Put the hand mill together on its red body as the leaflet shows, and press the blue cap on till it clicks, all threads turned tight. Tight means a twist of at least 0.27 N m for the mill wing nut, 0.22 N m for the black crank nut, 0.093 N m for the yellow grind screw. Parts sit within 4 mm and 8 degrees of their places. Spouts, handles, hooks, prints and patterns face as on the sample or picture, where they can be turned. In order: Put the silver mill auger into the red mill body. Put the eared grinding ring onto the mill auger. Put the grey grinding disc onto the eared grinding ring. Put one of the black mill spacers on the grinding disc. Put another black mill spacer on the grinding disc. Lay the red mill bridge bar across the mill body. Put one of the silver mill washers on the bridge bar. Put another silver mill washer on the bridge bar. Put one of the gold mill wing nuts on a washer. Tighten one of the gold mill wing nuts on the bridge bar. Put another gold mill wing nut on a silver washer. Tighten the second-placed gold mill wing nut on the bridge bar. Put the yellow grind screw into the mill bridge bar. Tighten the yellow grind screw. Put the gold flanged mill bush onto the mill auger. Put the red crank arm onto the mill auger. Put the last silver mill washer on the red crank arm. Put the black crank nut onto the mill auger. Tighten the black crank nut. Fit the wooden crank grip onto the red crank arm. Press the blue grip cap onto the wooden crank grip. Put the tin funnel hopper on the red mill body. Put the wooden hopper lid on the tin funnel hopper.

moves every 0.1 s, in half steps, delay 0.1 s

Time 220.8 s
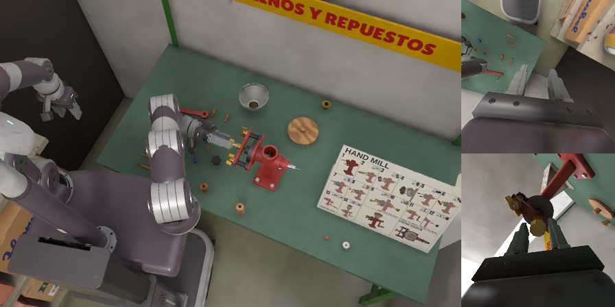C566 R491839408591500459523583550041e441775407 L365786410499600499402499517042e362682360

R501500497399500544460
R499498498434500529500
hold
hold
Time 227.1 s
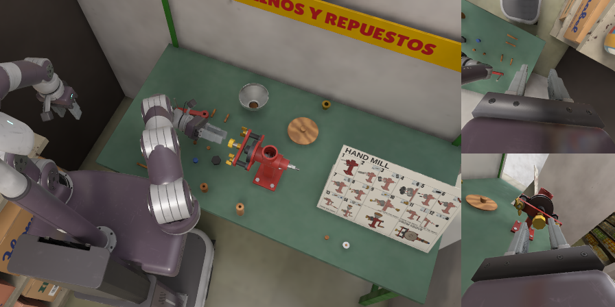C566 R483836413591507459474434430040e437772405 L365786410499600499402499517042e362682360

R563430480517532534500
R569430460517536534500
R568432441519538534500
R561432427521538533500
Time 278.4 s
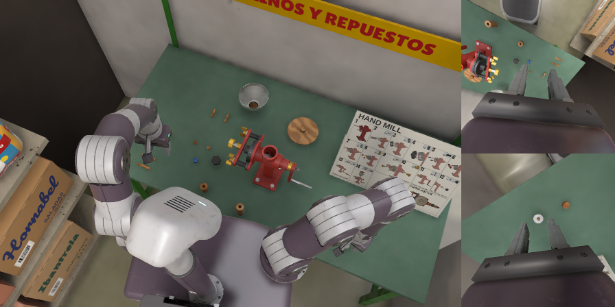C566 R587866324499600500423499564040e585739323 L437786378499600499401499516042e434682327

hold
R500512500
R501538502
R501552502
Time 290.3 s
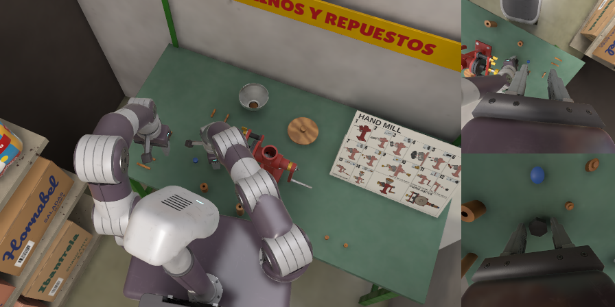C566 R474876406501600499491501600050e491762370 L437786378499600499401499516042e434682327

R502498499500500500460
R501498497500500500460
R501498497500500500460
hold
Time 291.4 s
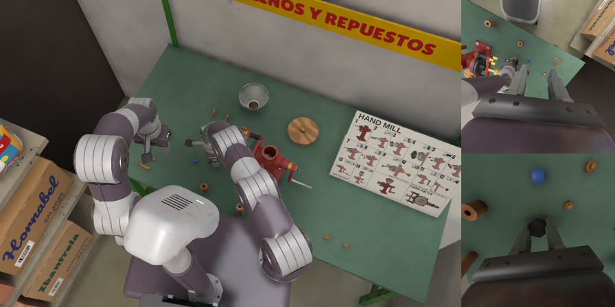C566 R473872407500600500490500600032e491760370 L437786378499600498401499516042e434682327

R468392506512468505500
R466392511521444506500
R473402513527426506500
R485414513533426504500
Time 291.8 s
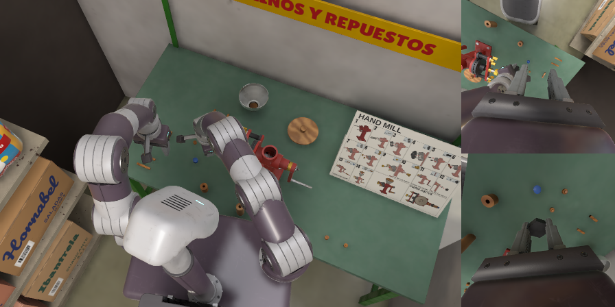C566 R467851408495599511462488592032e490740366 L436786378499600498401500516042e434682327

R498418515539438505500
R514420517545466511500
R529420518549486516500
R540428515549474508500
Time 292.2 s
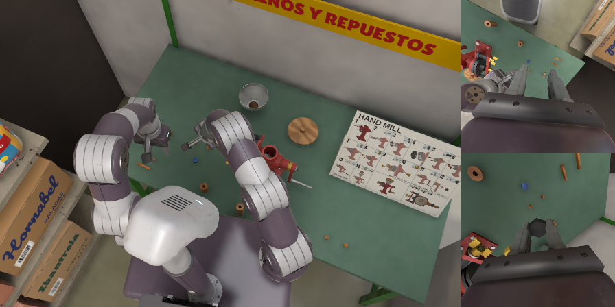C566 R468834412481591536434461565032e494724360 L437786378499600498401500516042e434682327

R552438511546450494500
R559448507544432480500
R564454503542426472500
R573462498543424470500
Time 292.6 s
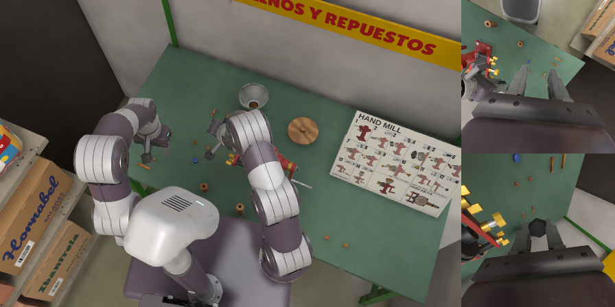C566 R478822414468578554415451520032e505714356 L437786378499600498401500516042e434682327

R580468494542422468500
R587472492544422465500
R593478488546426465500
R597486482548426466500
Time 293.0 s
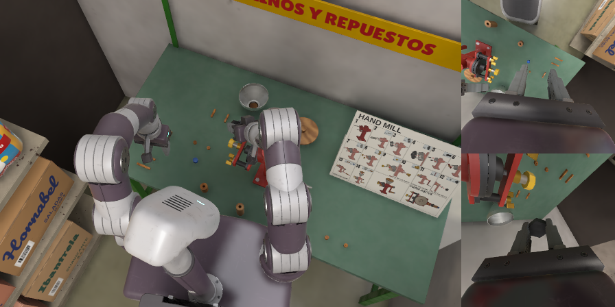C566 R495815413454570555413476457032e521710356 L437786378499600498401500516042e434682327

R598492480552428465500
R599500475554430466500
R599506473559432467500
R597512470561434466500
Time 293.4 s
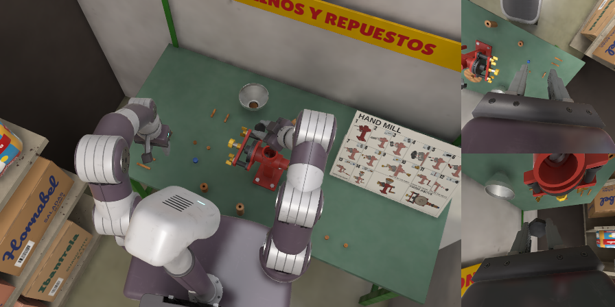C566 R515814408441562552447519418032e540712355 L437786378499600499401500516042e434682327

R593518469563438468500
R585522465566440469500
R580526462570442470500
R575530460573444471500
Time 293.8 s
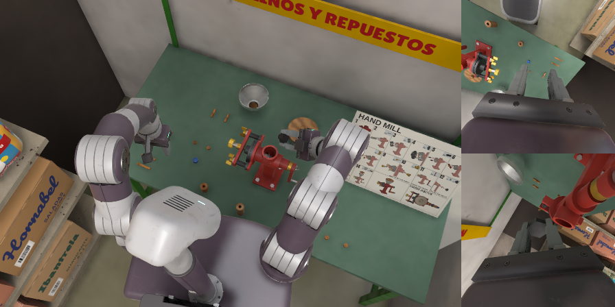C566 R534818401430552550494565424032e559721352 L437786378499600499401500516042e434682327

R569534460573446473500
R560536458576450474500
R552538459579454477500
R543540457582460481500
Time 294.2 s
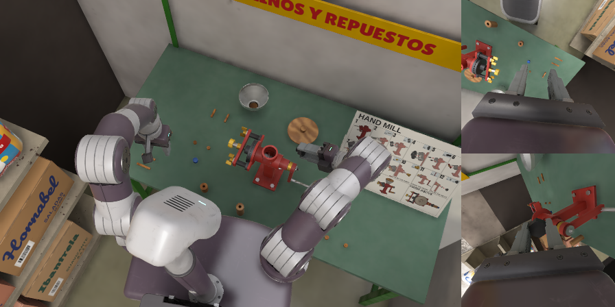C566 R548825392421539546530592474032e575736348 L437786378499600499401499516042e434682327

R535542458583466485500
R525540459584472488500
R513538460583478491500
R498534467580484494500
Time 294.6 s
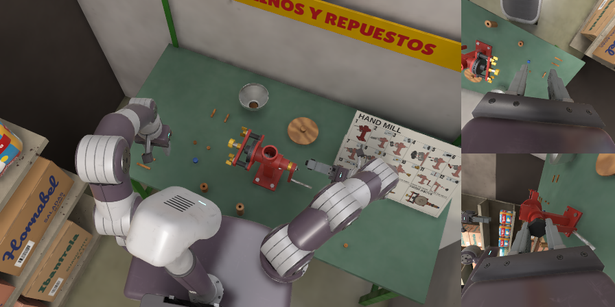C566 R555833384413520545539584538032e584756342 L437786378499600499401499516042e434682327

R488528476574488496500
R481518487558490497500
R477508495541492498500
R483500499521494500500
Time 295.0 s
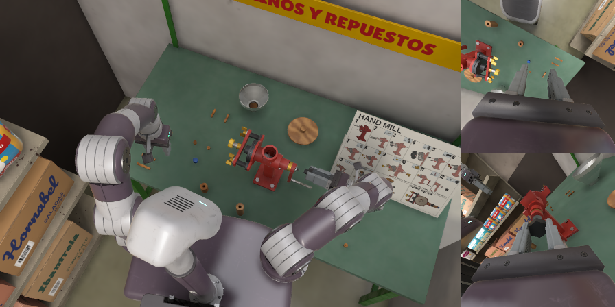C566 R553839380409502542536555575032e585773339 L437786378499600499401499516042e434682327

R492498500506498500500
hold
R499498498
hold
hold
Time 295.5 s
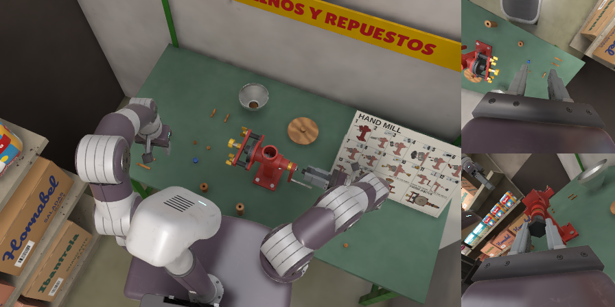C566 R552839380409499541535551579032e584776340 L437786378499600499401499516042e434682327

R497498499
R496498499
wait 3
R496496499
R492498500
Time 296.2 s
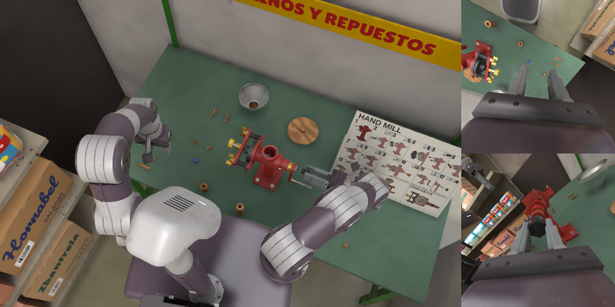C566 R552839380409499541535551579032e584776340 L437786378499600499401499516042e434682327

R490498501
R488498502501500497500
R488498502
R488498502
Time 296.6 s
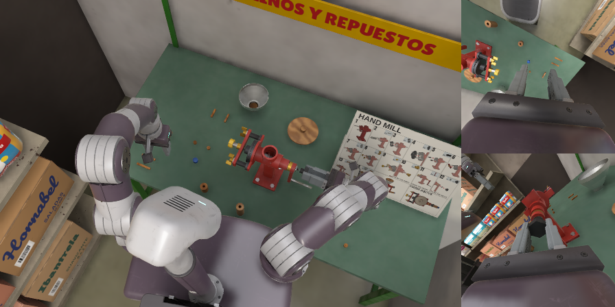C566 R550839381409500541535551579032e583775341 L437786378499600499401499516042e434682327

R488498502
R488498502
R489498504
R489496504
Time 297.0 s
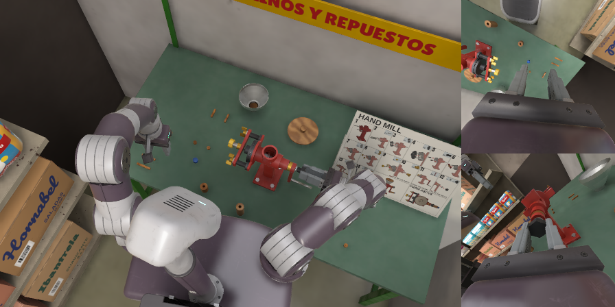C566 R548839381409500541535550579032e582775342 L437786378499600499401499516042e434682327

R489496504500500500500
R497498499
hold
hold
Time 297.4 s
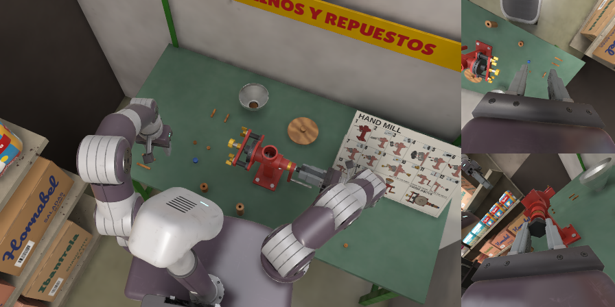C566 R548839381409500541535550579032e582775342 L437786378499600499401499516042e434682327

hold
hold
hold
R496496499455500518500
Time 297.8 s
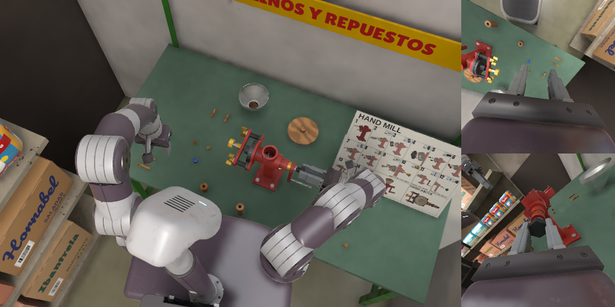C566 R548839381409500541535550579032e582775342 L437786378499600499401499516042e434682327

R496496499411500538500
R496498499391500547500
R496498499389500547500
R496498499389500547500
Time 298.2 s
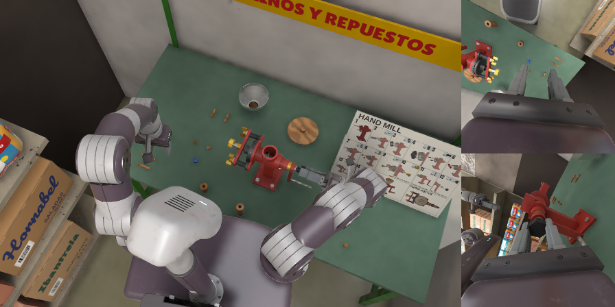C566 R548839382409500540519588543032e583774343 L437786378499600499401499516042e434682327

R496498499389500547500
R496498499390500549500
R496498499392500549500
R496496499391500547500
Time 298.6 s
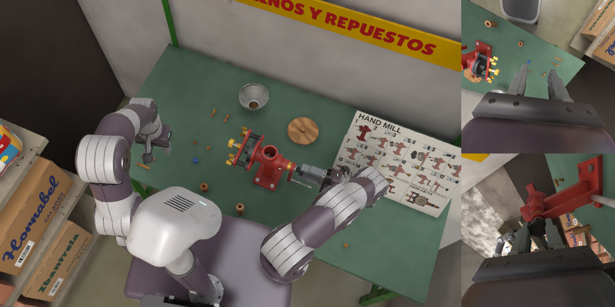C566 R548839382409499541484593467032e584774344 L437786378499600499401499516042e434682327

R496496499389498547500
R496498499390500549500
R496498499392500549500
R496496499392500549500
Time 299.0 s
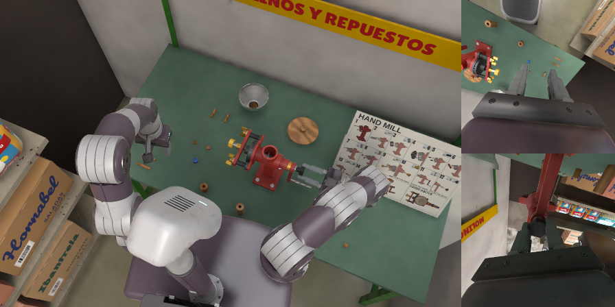C566 R547839382409499541461532414032e585774345 L437786378499600499401499516042e434682327

R496496499389500547500
R496496499390500549500
R496498499392500549500
R496498499392500549500
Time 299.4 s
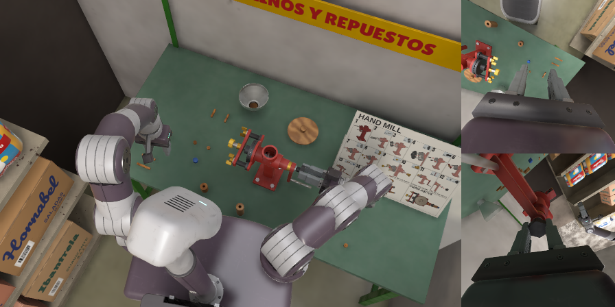C566 R547839382409499541465448422032e586773346 L437786378499600499401499516042e434682327

R496498499392500549500
R496496499390500549500
R496496499390500549500
R496498499392500549500
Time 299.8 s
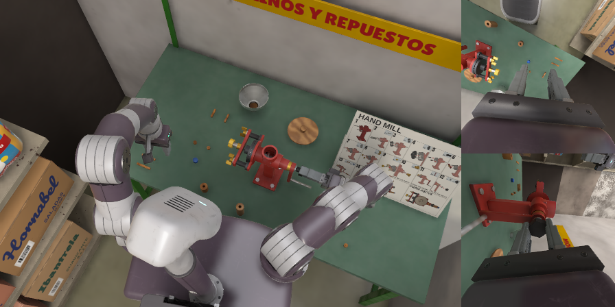C566 R547839382409500541494401485032e586773346 L437786378499600499401499516042e434682327

R496498499392500549500
R496498499389500547500
R496498499397500545500
R496498499436500529500
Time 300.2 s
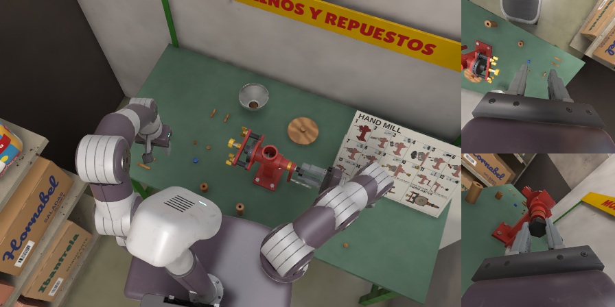C566 R547839382409500541527424559032e587772347 L437786378499600499401499516042e434682327

R496498499474500510500
hold
hold
R496498499544500480514
